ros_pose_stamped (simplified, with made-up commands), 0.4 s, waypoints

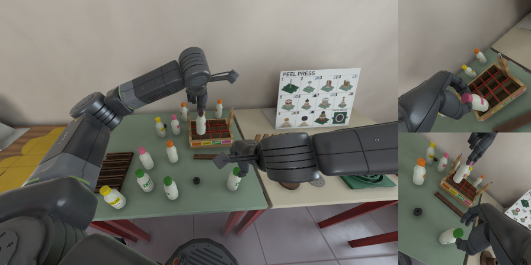R 359 4 139, 0 0 -100, 91 42 0, 36, tips 15 21 124, 24 72 125, 6 73 125, -10 40 66, -21 39 59. L 521 187 205, -2 1 -100, -94 -34 1, 17, tips 15 -29 124, 24 -62 125, 6 -62 126, -10 -43 56, -22 -42 51. Base. Camera 102 31 514, 67 27 -69, 35 -94 -2
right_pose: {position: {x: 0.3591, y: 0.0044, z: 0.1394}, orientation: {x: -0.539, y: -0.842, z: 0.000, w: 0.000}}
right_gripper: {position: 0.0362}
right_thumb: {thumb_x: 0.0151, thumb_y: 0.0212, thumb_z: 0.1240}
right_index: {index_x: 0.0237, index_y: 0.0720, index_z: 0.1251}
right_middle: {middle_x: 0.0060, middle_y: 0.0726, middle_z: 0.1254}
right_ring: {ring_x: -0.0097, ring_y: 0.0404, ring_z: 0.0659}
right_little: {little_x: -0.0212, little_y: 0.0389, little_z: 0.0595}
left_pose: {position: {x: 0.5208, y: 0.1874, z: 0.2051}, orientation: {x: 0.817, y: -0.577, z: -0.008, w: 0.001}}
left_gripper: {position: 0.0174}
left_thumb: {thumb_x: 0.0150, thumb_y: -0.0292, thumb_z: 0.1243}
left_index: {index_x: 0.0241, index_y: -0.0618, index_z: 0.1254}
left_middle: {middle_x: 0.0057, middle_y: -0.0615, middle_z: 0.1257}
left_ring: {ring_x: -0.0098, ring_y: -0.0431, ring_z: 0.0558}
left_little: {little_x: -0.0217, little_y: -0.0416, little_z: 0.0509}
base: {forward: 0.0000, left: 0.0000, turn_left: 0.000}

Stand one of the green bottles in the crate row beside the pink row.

right_pose: {position: {x: 0.3591, y: 0.0043, z: 0.1392}, orientation: {x: -0.539, y: -0.842, z: 0.000, w: 0.000}}
right_thumb: {thumb_x: 0.0152, thumb_y: 0.0211, thumb_z: 0.1240}
right_index: {index_x: 0.0237, index_y: 0.0712, index_z: 0.1248}
right_middle: {middle_x: 0.0061, middle_y: 0.0730, middle_z: 0.1254}
right_ring: {ring_x: -0.0098, ring_y: 0.0407, ring_z: 0.0659}
right_little: {little_x: -0.0206, little_y: 0.0391, little_z: 0.0591}
left_pose: {position: {x: 0.5961, y: 0.1184, z: 0.2120}, orientation: {x: 0.837, y: -0.547, z: -0.004, w: -0.002}}
left_gripper: {position: 0.0037}
left_thumb: {thumb_x: 0.0158, thumb_y: -0.0406, thumb_z: 0.1214}
left_index: {index_x: 0.0235, index_y: -0.0571, index_z: 0.1235}
left_middle: {middle_x: 0.0055, middle_y: -0.0555, middle_z: 0.1235}
left_ring: {ring_x: -0.0099, ring_y: -0.0436, ring_z: 0.0554}
left_little: {little_x: -0.0210, little_y: -0.0407, little_z: 0.0517}
base: {forward: 0.0001, left: 0.0002, turn_left: 0.000}
